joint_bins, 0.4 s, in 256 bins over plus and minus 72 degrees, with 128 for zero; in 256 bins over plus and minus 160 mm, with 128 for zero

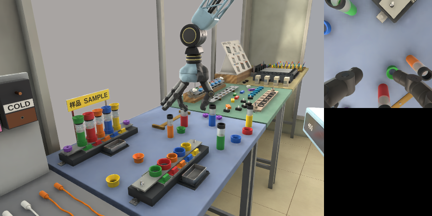R joints 48 23 24 120 -13 41 -34, 538 -252 137, -1 1 -100, 95 31 0, 50, tips 0 -38 176, 30 122 159, 0 35 178, -30 125 157. Torso joints 505. Base. Camera 428 648 426, 25 -92 -31, -97 -25 -4

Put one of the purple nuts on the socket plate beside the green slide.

148 135 134 116 121 135 86 83 128 128 128 128 128 128 128 128 128 128 128 128 128 128 128 128
